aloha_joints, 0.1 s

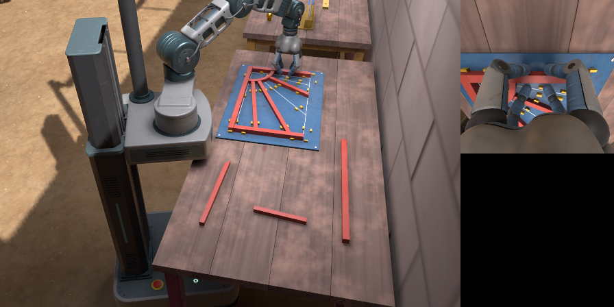R joints -83 53 56 61 0 64 93, 521 417 36, -1 0 -100, 45 -89 0, 42, tips 0 -31 157, 31 0 157, 0 31 157, -31 0 157. Torso joints 584. Base. Camera 100 -1155 980, 9 74 -66, 99 -12 0
[-1.445, 0.927, 0.973, 1.061, -0.007, 1.116, 1.623, 0.26, 0.000, -0.031, 0.157, 0.031, 0.000, 0.157, 0.000, 0.031, 0.157, -0.031, 0.000, 0.157, 0.584, 0.000, 0.000, 0.000]

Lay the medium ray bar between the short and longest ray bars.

[-1.439, 0.926, 0.932, 1.065, 0.008, 1.151, 1.623, 0.27, 0.000, -0.032, 0.157, 0.031, 0.000, 0.157, 0.000, 0.031, 0.157, -0.031, 0.000, 0.157, 0.584, 0.000, 0.000, 0.000]
